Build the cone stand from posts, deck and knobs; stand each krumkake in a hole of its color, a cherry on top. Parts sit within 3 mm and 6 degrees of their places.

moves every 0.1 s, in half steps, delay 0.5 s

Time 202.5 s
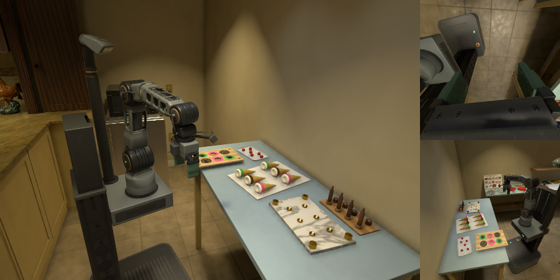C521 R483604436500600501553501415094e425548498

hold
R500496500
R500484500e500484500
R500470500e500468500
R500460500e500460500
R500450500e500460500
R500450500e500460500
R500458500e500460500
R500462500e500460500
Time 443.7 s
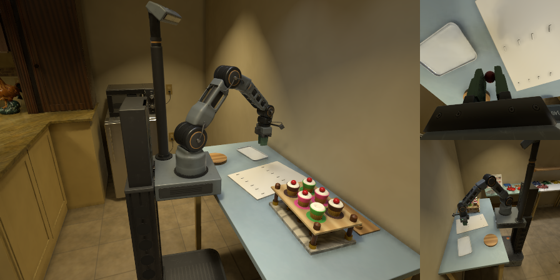C521 R578634567500600501521501402019e522536528

R514484395498516502500
R516484393498516500500
R516484393498516500500
R514484393498516500500
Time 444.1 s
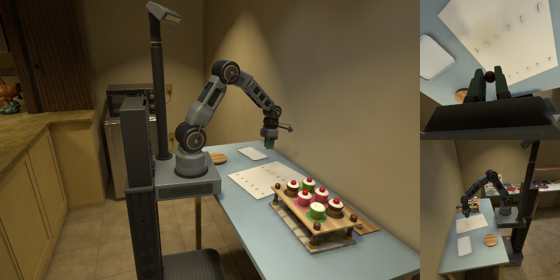C521 R581630544501600500509500400019e519530517

R514486393500516500500
R516488395500516500500
R516490393498518500500
R514490393498518500500
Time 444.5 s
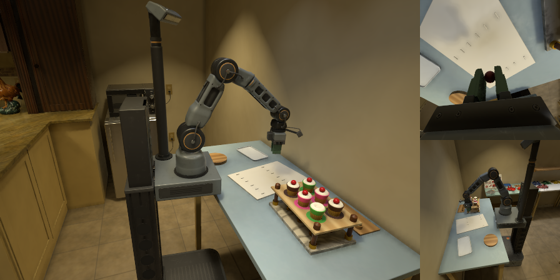C521 R584626521500600500496500400019e517526507

R514490393498516500500
R514494393500516500500
R516496393500516500500
R516496393498516500500
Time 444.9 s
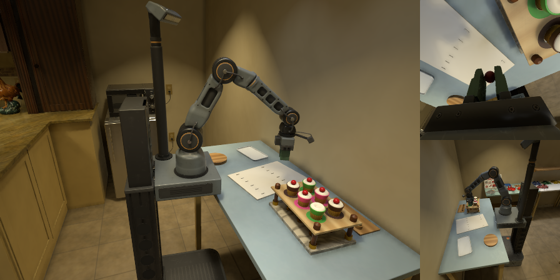C521 R587623497500600501484501401019e516526499

R514498395498516500500
R514500393498516500500
R514504393500516500500
R514508395500516500500
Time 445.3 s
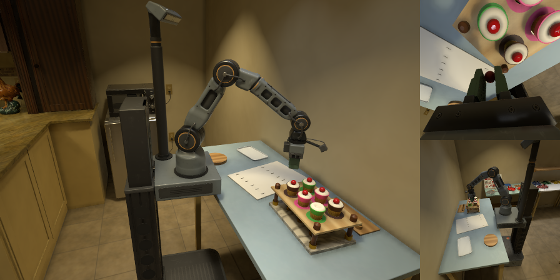C521 R591621473500600501471501404019e519527491

R513514401498516500500
R512522411498514500500
R510528435498510500500
R506530462500506500500
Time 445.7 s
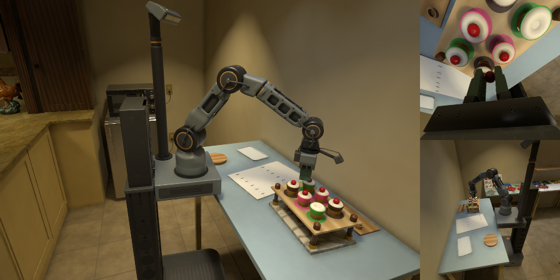C521 R594621450500600500460500409019e523532481

R502518486
hold
R500500500498500500500
hold
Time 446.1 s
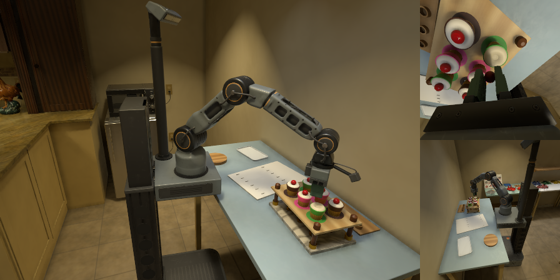C521 R597625429500600500450500414019e529540470

R502502500
R504508503
R503516505
R501520504
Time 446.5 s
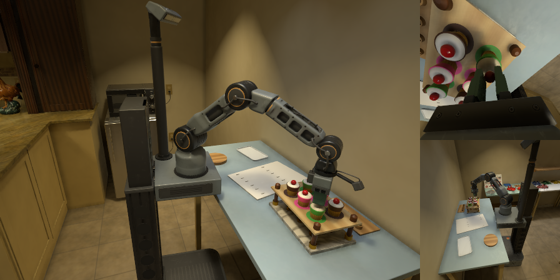C521 R597628426500600500448500415019e531544467

R500518502
R500510500
hold
hold
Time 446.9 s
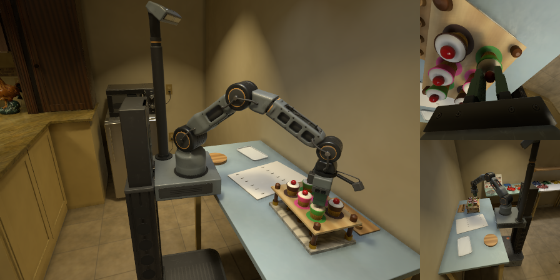C521 R598629426500600500448500415019e532544467

R500502500500500500510
hold
hold
hold
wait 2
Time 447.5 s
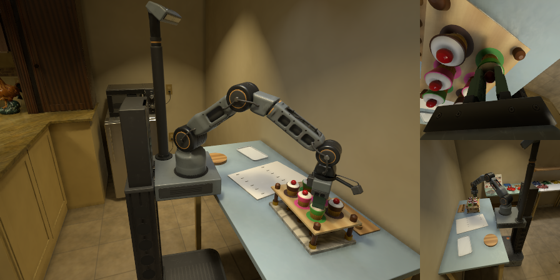C521 R598632426500600500448500415019e533545467

R500480500
R496458501500500500540
R484438510
R471430520
R453436531
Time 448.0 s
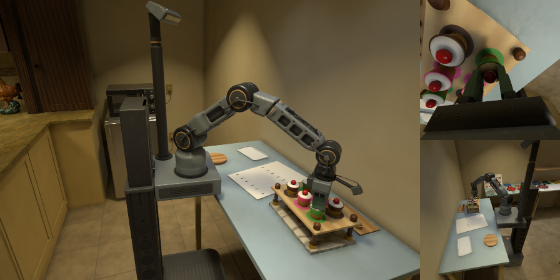C521 R598633426500600500448500415029e533546466

R440448537
R437464539
R442476538
R453484531
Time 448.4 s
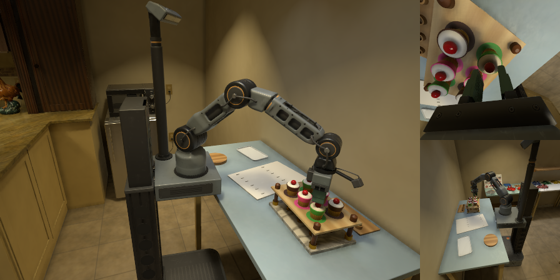C521 R596624427500600500448500415034e529542468

R466490521
R482496509
hold
R500500500
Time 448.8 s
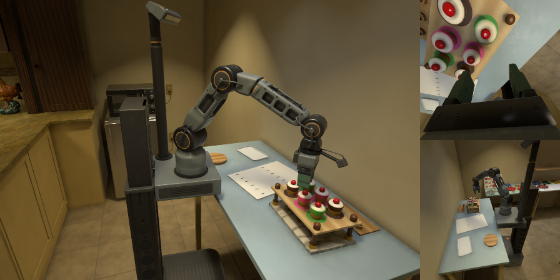C521 R584613435501600499448500415069e517530476

hold
hold
hold
hold
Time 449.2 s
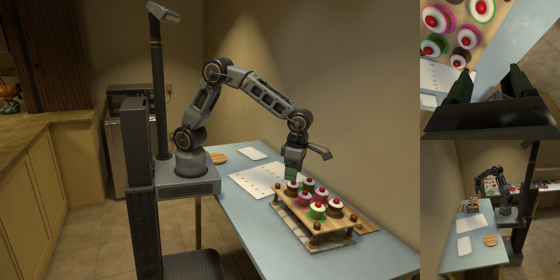C521 R577610439501600500448500415069e510525480

hold
hold
hold
hold
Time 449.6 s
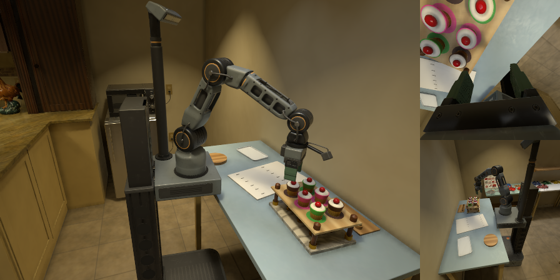C521 R577610439500600500448500415069e510525480

hold
hold
hold
hold
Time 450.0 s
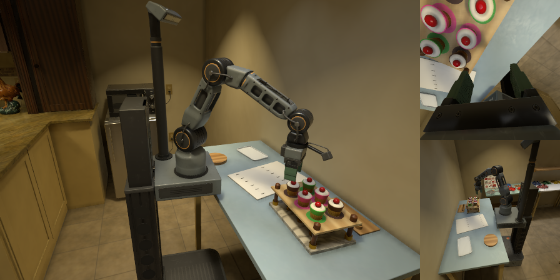C521 R577610439500600500448500415069e510525480

done
